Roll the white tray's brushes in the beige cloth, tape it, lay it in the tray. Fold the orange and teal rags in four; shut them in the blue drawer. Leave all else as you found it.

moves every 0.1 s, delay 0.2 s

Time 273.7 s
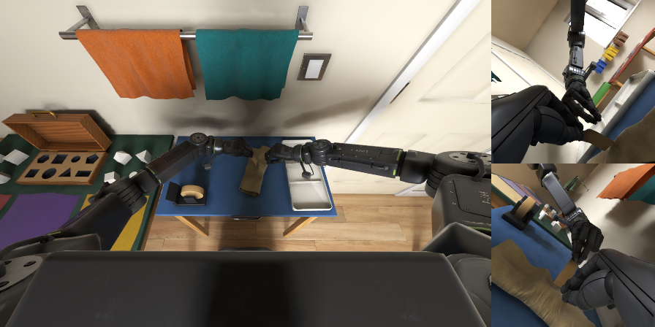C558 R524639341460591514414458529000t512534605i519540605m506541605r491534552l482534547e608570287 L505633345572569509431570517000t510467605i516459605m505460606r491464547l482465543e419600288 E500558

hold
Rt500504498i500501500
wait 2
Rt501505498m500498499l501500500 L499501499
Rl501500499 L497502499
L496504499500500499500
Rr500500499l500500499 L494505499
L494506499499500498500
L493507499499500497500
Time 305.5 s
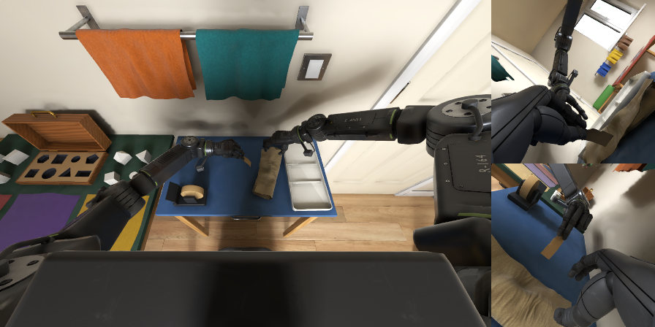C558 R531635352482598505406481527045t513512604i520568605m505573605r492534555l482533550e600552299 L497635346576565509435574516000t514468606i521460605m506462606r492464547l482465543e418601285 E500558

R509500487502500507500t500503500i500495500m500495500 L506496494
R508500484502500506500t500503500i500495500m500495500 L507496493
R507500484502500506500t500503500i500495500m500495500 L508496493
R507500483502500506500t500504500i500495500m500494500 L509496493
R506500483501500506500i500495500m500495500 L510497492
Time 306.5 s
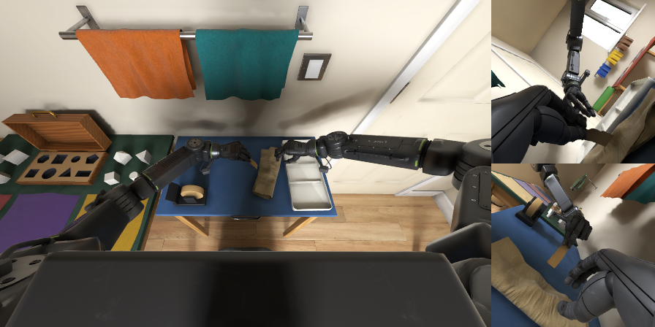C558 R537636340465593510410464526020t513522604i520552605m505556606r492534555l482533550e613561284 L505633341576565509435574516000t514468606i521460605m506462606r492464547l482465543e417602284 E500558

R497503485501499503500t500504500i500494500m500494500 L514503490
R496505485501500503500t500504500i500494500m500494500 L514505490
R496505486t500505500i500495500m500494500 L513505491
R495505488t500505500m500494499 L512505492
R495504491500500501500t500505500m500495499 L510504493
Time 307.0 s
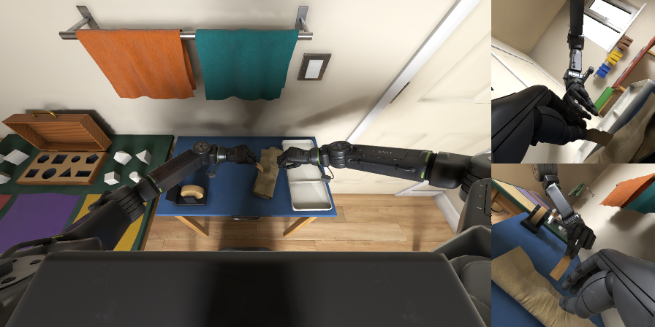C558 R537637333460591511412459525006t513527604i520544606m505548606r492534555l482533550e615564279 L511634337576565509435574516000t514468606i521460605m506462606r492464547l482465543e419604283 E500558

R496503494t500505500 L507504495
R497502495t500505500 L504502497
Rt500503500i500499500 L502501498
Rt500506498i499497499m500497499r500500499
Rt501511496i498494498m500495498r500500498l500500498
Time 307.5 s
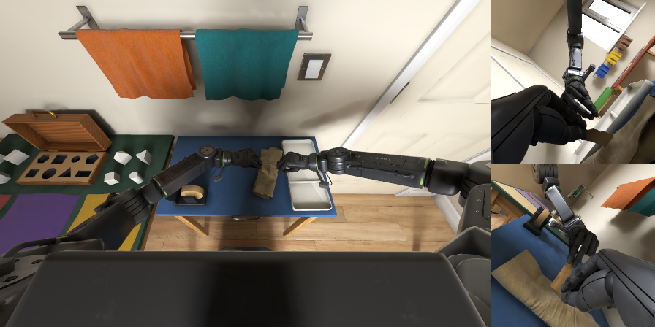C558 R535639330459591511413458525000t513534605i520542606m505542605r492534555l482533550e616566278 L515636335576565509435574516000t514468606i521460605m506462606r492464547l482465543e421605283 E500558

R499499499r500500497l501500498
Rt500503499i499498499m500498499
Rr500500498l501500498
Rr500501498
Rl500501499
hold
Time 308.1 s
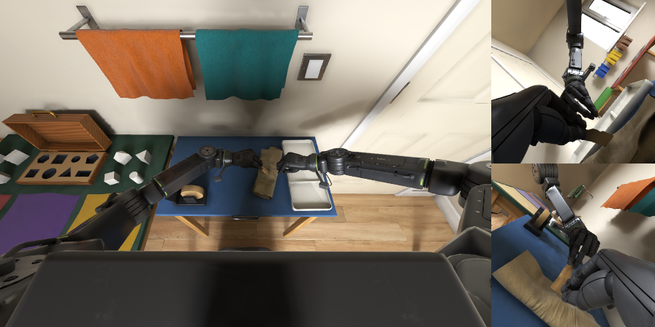C558 R535638330459591511413458525000t512534605i519540605m506541605r492535551l482534546e616566279 L515636335576565509435574516000t514468606i521460605m506462606r492464547l482465543e421605283 E500558

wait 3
Rt500504498
Ri501500500
hold
hold
L499501499
L499503499
L498505499
L497507500500500499500
Ri499500500 L496508500
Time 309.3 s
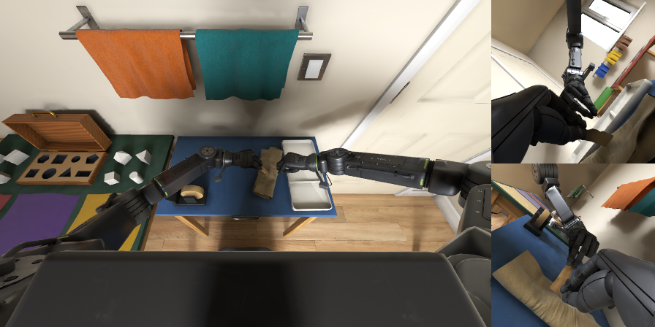C558 R535638330459591511413458525000t512534604i520540605m506541605r492535551l482534546e616566279 L515637335576565509435574516000t514468606i521460605m506462606r492464547l482465543e422606283 E500558

L495509500499500498500
L494508500
L493508501499500498500
L493507501
Rt501505499 L493508501
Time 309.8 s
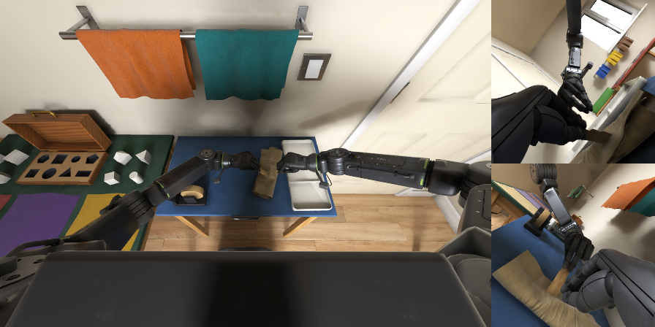C558 R535638330459591511413458525000t512534604i519540605m506541605r492535551l482534546e616566279 L513641336577563508436576515000t514468606i521460605m506462606r492464547l482465543e424607282 E500558

Rt500504499 L494508501
L495508500501500501500
Rt500504499 L496509499501500502500
L499500500500500500500
hold
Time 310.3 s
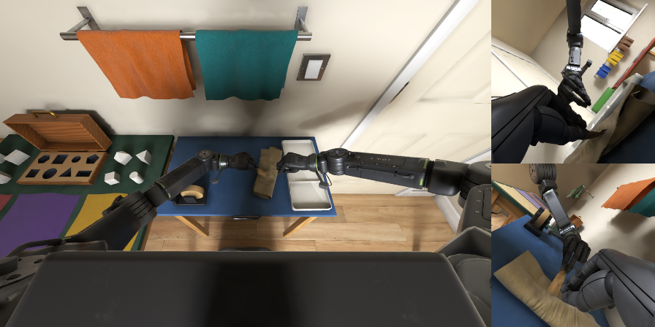C558 R535639331459591512413458525000t512534604i519541605m506541605r492535551l482534546e615566279 L511643337578563508437576516000t514468606i522460605m506462606r492464547l482465543e424607282 E500558

hold
hold
hold
hold
hold
hold
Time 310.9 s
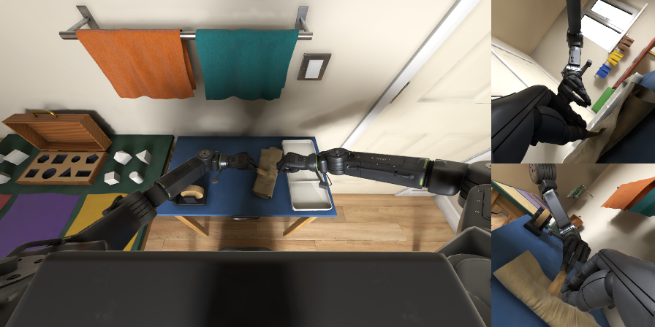C558 R535638330459591511413458525000t512534604i519541605m506541605r492535551l482534546e616566279 L511643337578563508437576516000t514468606i521460605m506462606r492464547l482465543e425607282 E500558

L499499498501500502500
L499500498501500504500
L500501498501500507500
L500502498502500509500
L500503498502500511500
L500504498503500512500
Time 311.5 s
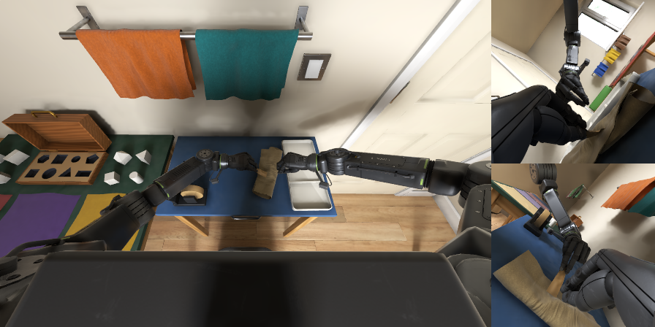C558 R535638330459591511413458525000t512534604i519541605m506541605r492535551l482534546e616566279 L511644336574567509433572516000t514468606i522460605m506462606r492464547l482465543e423606282 E500558

L499505499502500511500
L499505499503500509500
L499505499502500507500
L499503499501500505500
L499502499
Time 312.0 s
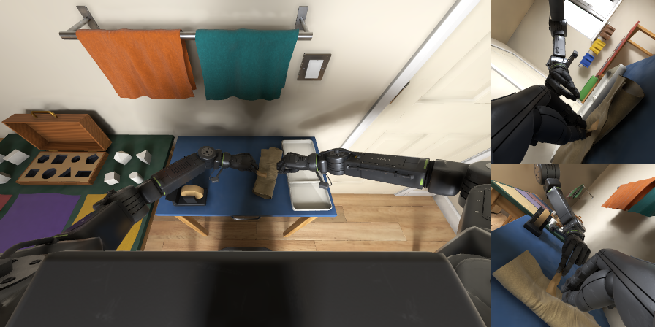C558 R535639330459591511413458525000t512534604i519541605m506541605r492535551l482534546e616566279 L510646336562578512422559519000t514468606i521460605m506462606r492464547l482465543e420603284 E500558

hold
hold
hold
R497500500500500499500
R495500500
R491501501500499498500
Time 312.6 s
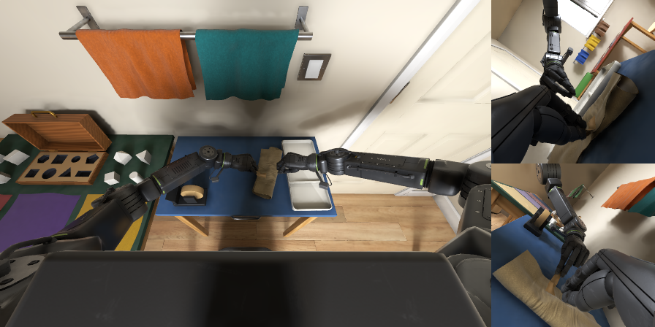C558 R535639330460591511413458525000t512534604i519541605m506541605r492535551l482534546e615566279 L510647336560579512420557519000t514468606i521460605m506462606r492464547l482465543e420603285 E500558

R489502502499498497500
R487503503499498496500
R487504503499498496500
R486505503
R486505503500499497500
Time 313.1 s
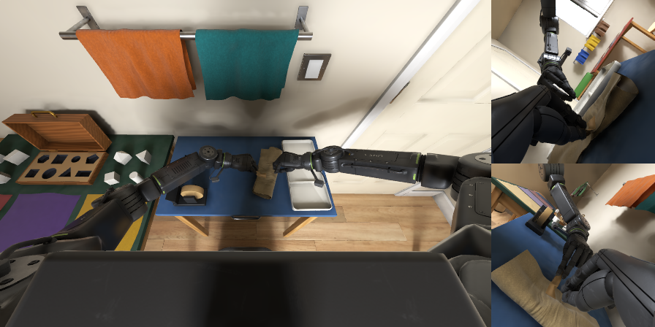C558 R530640332463593509410462523000t512534604i519541605m506541605r492535551l482534546e612565284 L510647336560579512420557519000t514468606i521460605m506462606r492464547l482465543e420603285 E500558

R487507502500499498500
R487508501
R488509501
R489509501
R490510501
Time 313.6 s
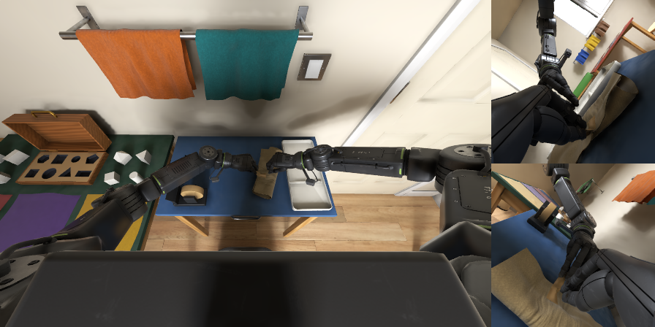C558 R525643333465593508409464522000t512534604i519541605m506541605r492535551l482534546e608567288 L510647336560579512420557519000t514468606i521460605m506462606r492464547l482465543e420603285 E500558

R491511500 L500500499
R493513499
R496513499 L499501499
R498514499 L499501499
R499514499
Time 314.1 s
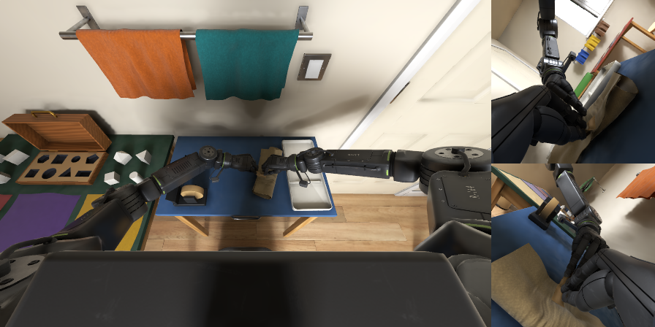C558 R522649333465593508409464522000t512534604i519541605m506541605r492535551l482534546e605571290 L510647336560579512420557519000t514468606i521460605m506462606r492464547l482465543e420603285 E500558

R499512499 L500501499
R500511499t501510496i498493497m499495498
R500511499t502514494i497489495m499491495r500500499l500500499
R500510499t502513494r500500498l500500498 L500500500
hold
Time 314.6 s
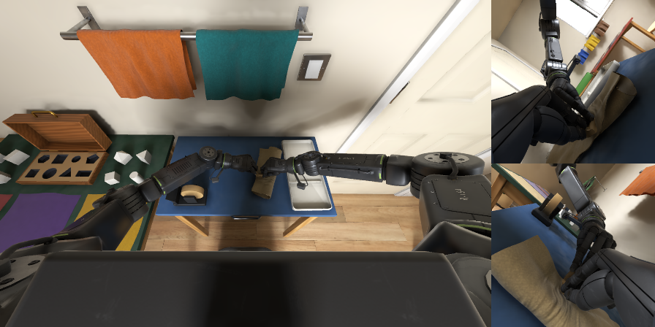C558 R521652334465593509410464522000t512540602i520540605m506542606r492535551l482534546e603575290 L510648336560579512420557519000t514468606i521460605m506462606r492464547l482465543e421603285 E500558

Rr500500498l500500498
Rr500501498
Rl500501499
Rl500501499
Rr499501499 L500500500
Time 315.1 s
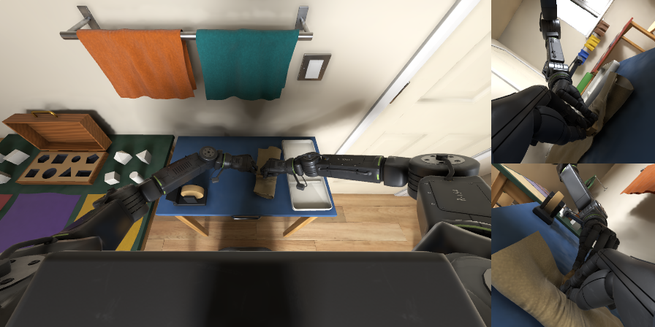C558 R521654334465593509409464522000t513540602i521538604m507542605r492535548l482534544e603576290 L510648336560579512420558519000t514468606i521460605m506462606r492464547l482465543e421603285 E500558

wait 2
R501502499500500501500
R501501499500500503500
R501499499501500505500
R501498499501500506500
R501497499502500506500
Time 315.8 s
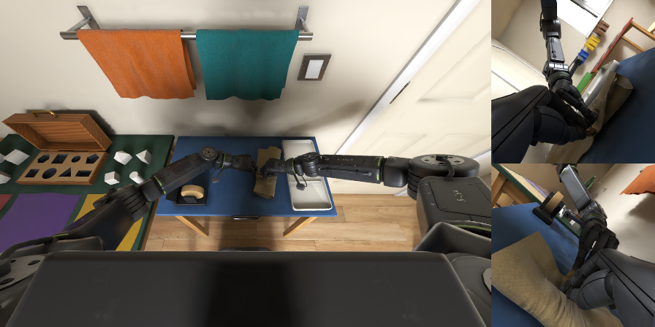C558 R521654334462592509410461522000t513540602i521538604m507542605r491536547l482535543e603577289 L510648336560579512420558519000t514468606i521460605m506462606r492464547l482465543e421603285 E500558

R499497499502500506500
R496497500502500505500
R493499500501500504500
R493503500
R495505500
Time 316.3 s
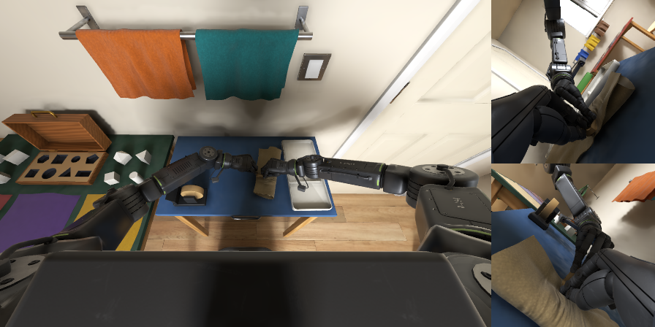C558 R521653334456589511414454521000t513540602i520537604m507541605r491536547l482535543e604581285 L510648336560579512420557519000t514468606i521460605m506462606r492464547l482465543e420603285 E500558

R497506500
R499505499
R499503499
hold
hold
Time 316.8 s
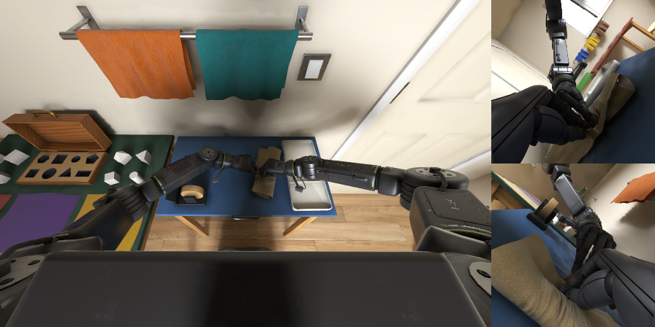C558 R519654334454588511414453521000t513540602i520537604m507541605r491536547l482535543e602583286 L510648336560579512420557519000t514468606i521460605m506462606r492464547l482465543e420603285 E500558

hold
R500497499
R500492499
R502485499500500499500
R505479498499500497500
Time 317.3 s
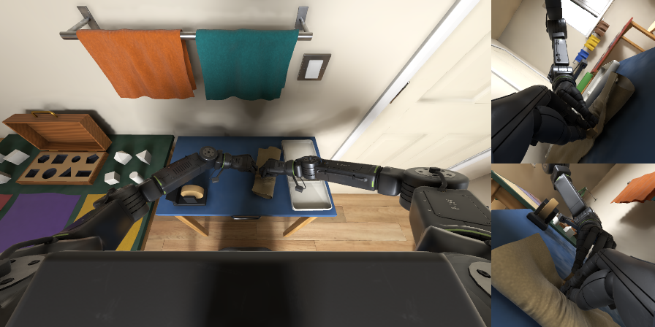C558 R519654334455588511414453521000t513540602i520537604m507541605r491536547l482535543e603582286 L510648336560579512420557519000t514468606i521460605m506462606r492464547l482465543e421603285 E500558

R509476497499500494500
R512476495498500492500
R517477494498500493500
R520478494t501509496i497497498m498493496
R523480493499500498500i498498499
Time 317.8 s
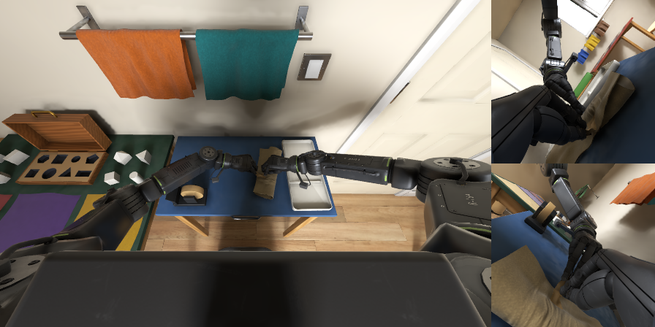C558 R523645333461592510411460522000t513540602i520537604m507541605r491536547l482535543e608570287 L510648336560579512420557519000t514468606i521460605m506462606r492464547l482465543e420603285 E500558

R525482492t501510496
R523485492t502512495i498495498m498492496
R520488493t501503499i500499500m498496498r500501498l500501499
R514492495t500497501i500502501m499499500r500500499l500500499
R510495497t500497501i501502501r500499501l501499501
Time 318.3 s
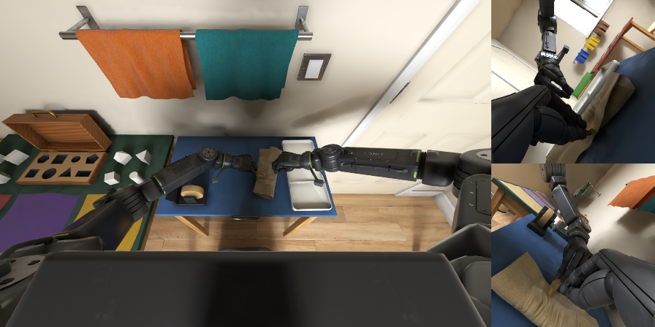C558 R533637330463593509410462523000t512541602i520539604m504541605r491536547l481535543e614562282 L510648336560579512420557519000t514468606i521460605m506462606r492464547l482465543e420603285 E500558

R505497498t500497500r500499503l501499502
Rr500499503l501499503
Rr500500502
Rr500500502
Rr500500501
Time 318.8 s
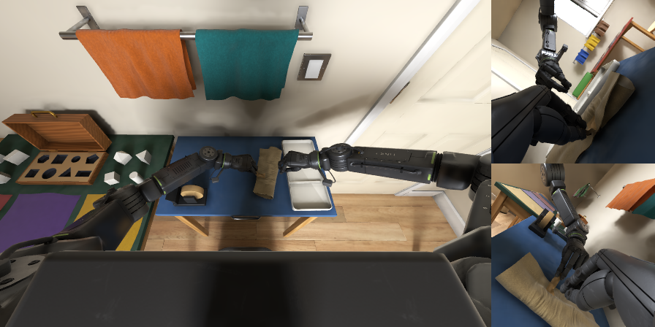C558 R536636329463593509410462522000t512539602i521540605m504541606r491535550l482534545e616561280 L510648336560579512420557519000t514468606i521460605m506462606r492464547l482465543e420603285 E500558

Ri501501500m500500499l500500501
L500497499
Rt499498500m499500500 L500494499
L500491499
Ri501503501 L500489498
L501486498e494493504
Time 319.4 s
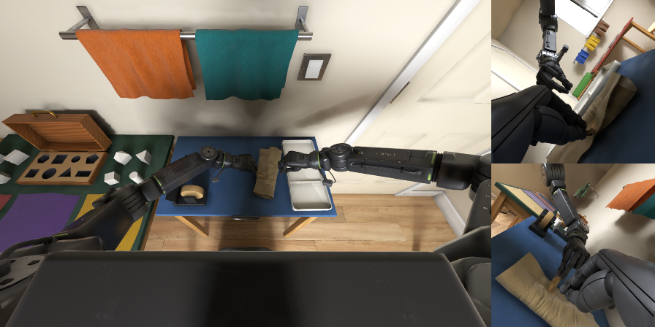C558 R536636329463593509410462522000t511538601i520538604m503542605r491535551l482534546e616561280 L510647336560579512420557519000t514468606i521460605m506462606r492464547l482465543e420603285 E500558

Rm501500500 L501485498
Rt500498500 L501486499
L500488499
L500491499
L500493499
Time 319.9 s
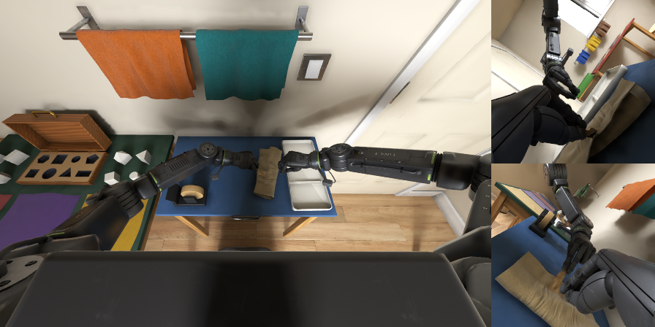C558 R536636329463593509410462522000t512538601i521539605m504542605r491535551l482534546e616561280 L511641336560579512420557519000t514468606i521460605m506462606r492464547l482465543e417600286 E500558

hold
hold
Ri502503501
hold
Ri501502501
hold
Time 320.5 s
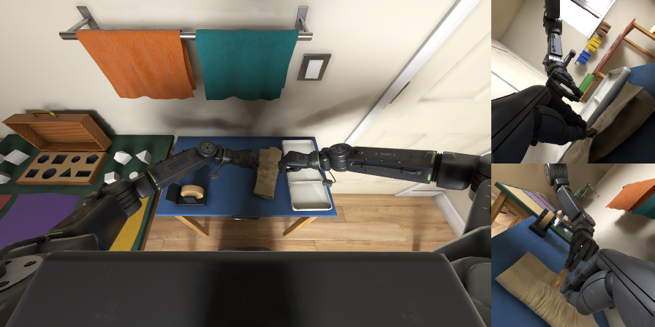C558 R536636329463593509410462522000t512537601i521540605m504542605r491535551l482534546e616561280 L511640336560579512420557519000t514468606i521460605m506462606r492464547l482465543e417600287 E500558

L500498499
Rt498499501 L501495498501500501500
L502492498501500502500
L502490498501500503500
Ri499499500 L502489498501500504500
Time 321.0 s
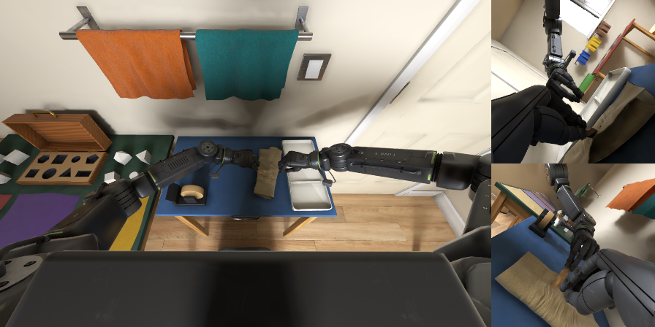C558 R536636329463593509410462522000t512537602i522542605m504542605r491535551l482534546e616561280 L512638336559580512420557520000t514468606i521460605m506462606r492464547l482465543e416599287 E500558

L502488498501500504500
L502488498501500505500
L502487498501500504500
Ri500499500 L503487498501500504500
L503487499501500504500
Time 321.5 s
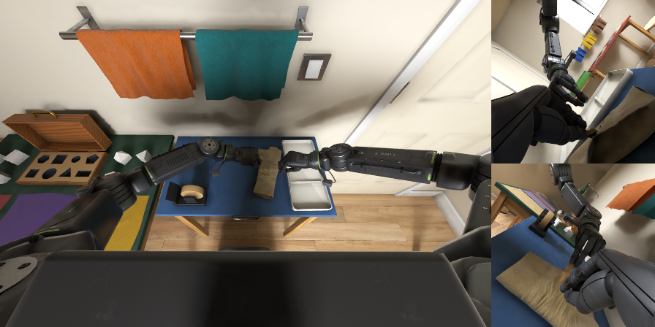C558 R536636329463593509410462522000t512537602i521541605m504542606r491535551l482534546e616561280 L513634335554583513416551520000t514468606i521460605m506462606r492464547l482465543e414595290 E500558

L502487498501500504500e497484512
Ri499499500 L502487498501500504500e497483512
L502487498501500504500e498484511
L502487498501500504500e499486509
L502488499501500504500e500488508
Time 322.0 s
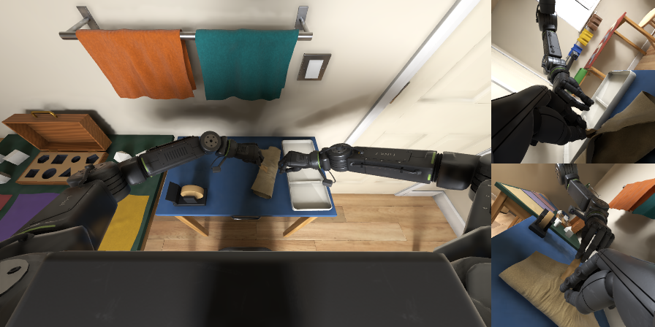C558 R536636329463593509410462522000t512537602i521541605m504542606r491535551l482534546e616561280 L514629335549586515413545521000t514468606i521460605m506462606r492464547l482465543e413588295 E500558

Ri499499500 L501490498501501503500
L501492499501501503500
L500495498
L500496499500500501500
Ri500498499
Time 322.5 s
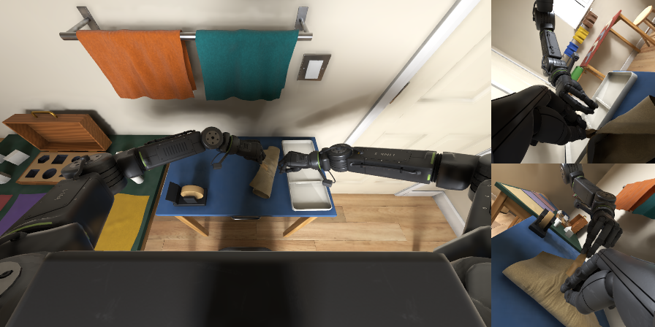C558 R536636329463593509410462522000t511537602i520541605m504542606r491535551l482534546e616561280 L514625335544588516411541522000t514468606i521460605m506462606r492464547l482465543e412584297 E500558

hold
hold
hold
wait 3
L499498498
L500496498500500501500
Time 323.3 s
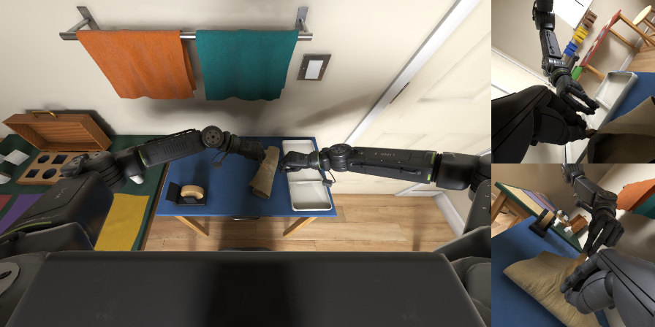C558 R536636329463593509410462522000t512537602i521540605m504542606r491535551l482534546e616561280 L514625335544588516411541522000t514468606i521460605m506462606r492464547l482465543e412584297 E500558

L500493499
L501492499501500502500
L501491499501500502500
L501492498501500502500
L501494498
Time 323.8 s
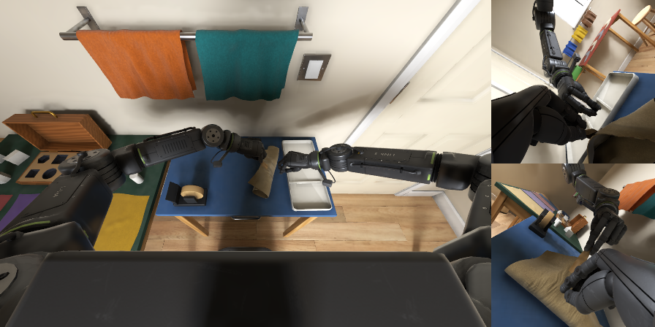C558 R536636329463593509410462522000t512537602i521540605m504542606r491535551l482534546e616561280 L515623335543589516411539522000t514468606i521460605m506462606r492464547l482465543e412582299 E500558

L500495499
hold
hold
hold
hold
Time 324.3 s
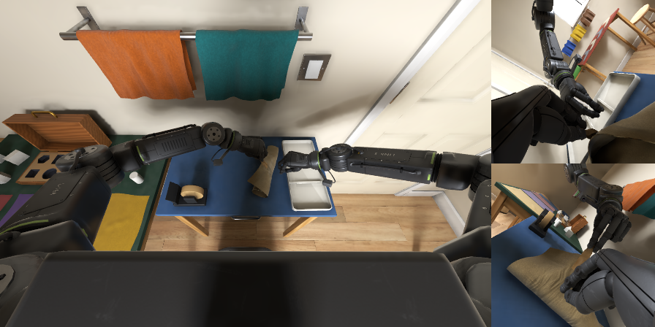C558 R536636329463593509410462522000t512537602i521540605m504542606r491535551l482534546e616561280 L515621335542589516410538522000t514468606i521460605m506462606r492464547l482465543e412580299 E500558

hold
hold
hold
hold
hold
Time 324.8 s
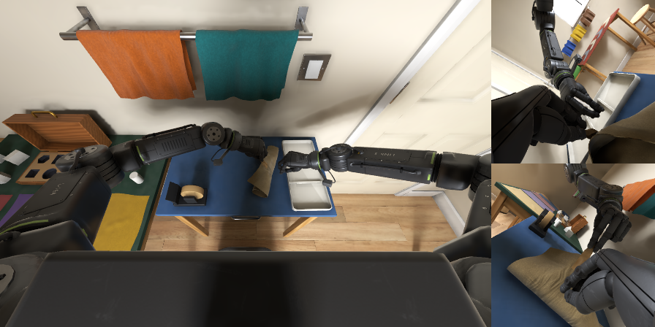C558 R536636329463593509410462522000t512537602i521540605m504542606r491535551l482534546e616561280 L515621335542589516410538522000t514468606i521460605m506462606r492464547l482465543e412580299 E500558

hold
R500499499t499499500m499500500 L499497499
R501498499t499492502i500504502m500506502r500499501l501499501 L498495499
R501497499t498473504i502524504m501526505r500499502l501499502 L496494500500500498500
R501496500t499456501i502539502m500539503r500499504l501499503 L493496500499500497500
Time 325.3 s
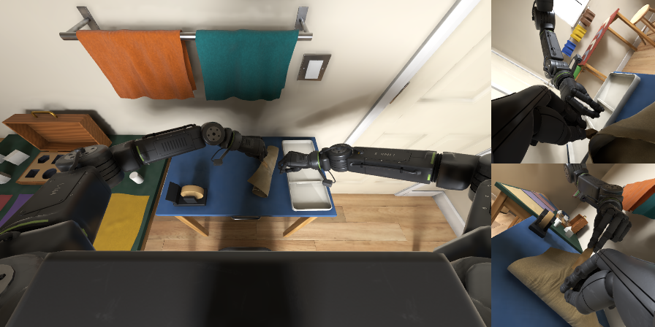C558 R536636329463593509410462522000t511533603i521543606m504545607r491535551l482534547e616561280 L515620335542589516410538522000t514468606i521460605m506462606r492464547l482465543e412580299 E500558

R500496501500501499500t500460498i499542498m501538499r500499504l500499503 L490501501499500496500
R499497502500501498500t501474497m500527496r500500502 L488506501499500496500
R499497502500501498500r500500501l500500501 L488509502499500496500
R499498503500501498500m501505498 L489511502499500496500
R499498503499502498500t501500500 L489512502499500496500
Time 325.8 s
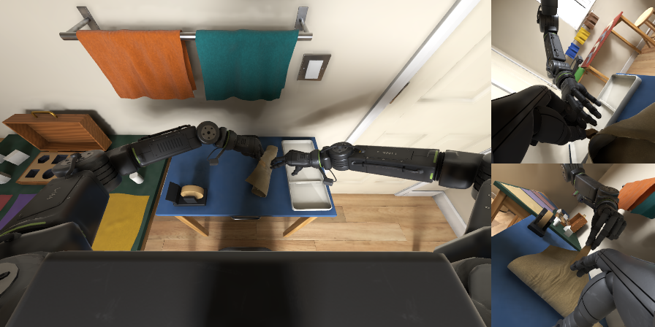C558 R537635330465593509410464523080t511489603i521587605m504589607r492534555l482532550e616560280 L511621336546587515412543522000t514468606i521460605m506462606r492464547l482465543e410583296 E500558

R499498503499502498500 L490512502500499496500
R498498503500501497500 L490512501500500496500
R498498503500501497500t501500500i499501500m500500499 L490511501500500497500
R498499504500501497500 L490512501499500497500
R498499505499501497500 L490512502499500497500
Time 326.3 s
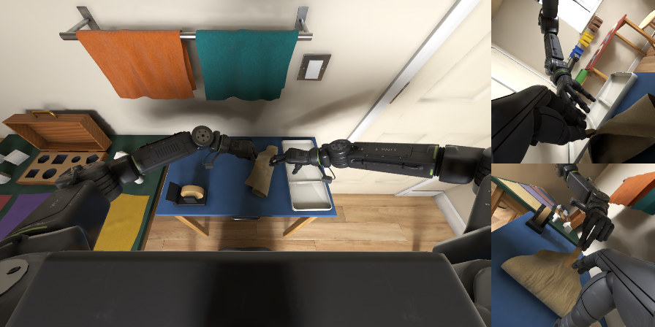C558 R537634332468594509409467525080t512489603i520589604m505590606r492534555l482533550e615557282 L507626337551585514415548521000t514468606i521460605m506462606r492464547l482465543e409589292 E500558

R497500506499500496500 L490512502499500496500i497505498
R495500507499500496500 L490512502499500496500e502509494
R494500508499500495500 L491512501499500496500e502508494
R493500509498500495500 L491512501499500496500e502508495
R492500509498500494500 L492511501
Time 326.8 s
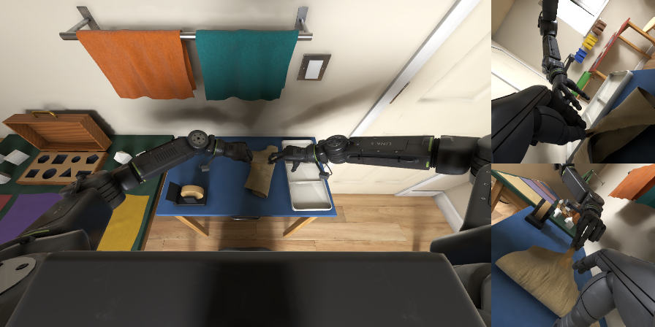C558 R535635335473596508408472527080t512489603i520588605m505590605r492534555l482533550e612554287 L503632338556582513418553520000t514468606i521460605m506462606r492464547l482465543e409593288 E500558

R491501509498500494500 L493511501500499497500
R491501508499500494500 L494510501500499497500
R491502508499500494500 L495511500
R491501507499500494500 L495510500
R491502507499500494500 L496510500
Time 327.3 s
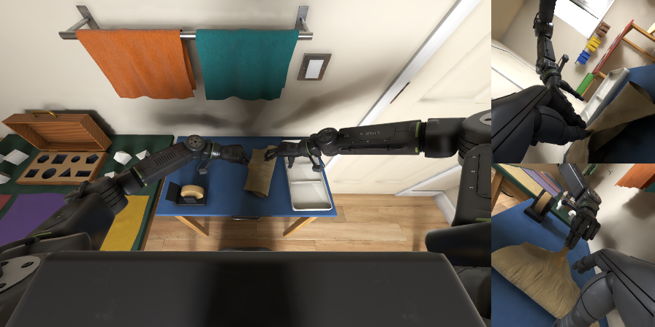C558 R532635339483598505405482527080t513489603i520588605m505590605r492534555l482533550e605549295 L501637339560579513420557519000t514468606i521460605m506462606r492464547l482465543e410596286 E500558

R492502506499500494500 L496511500
R492503506499500494500 L497510500500500500500
R492503505498500494500 L497510500
R491504506498500494500 L498509499
R491504505499500495500 L498510499
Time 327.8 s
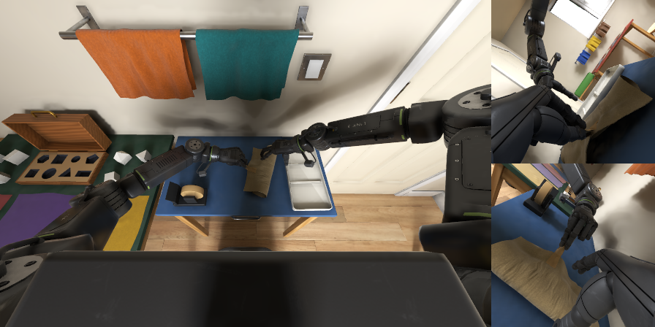C558 R529637342490600503404490527080t513489603i520588605m505590605r492534555l482533550e597544301 L499641339560579512420557519000t514468606i521460605m506462606r492464547l482465543e412598285 E500558

R491505505499500495500 L498509499
R492504504499500495500 L499508499
R493504503499500495500 L499507499500500500500
hold
R497502500500500498500 L500503499
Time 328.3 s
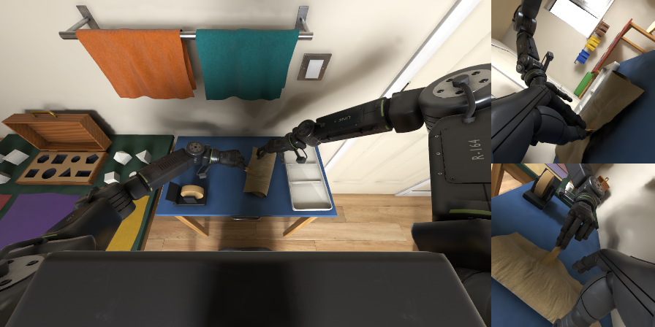C558 R526639344498600500404498528080t513489603i520588605m505590605r492534555l482533550e588541307 L499645339560579512420557519000t514468606i521460605m506462606r492464547l482465543e414600284 E500558

hold
hold
hold
hold
hold
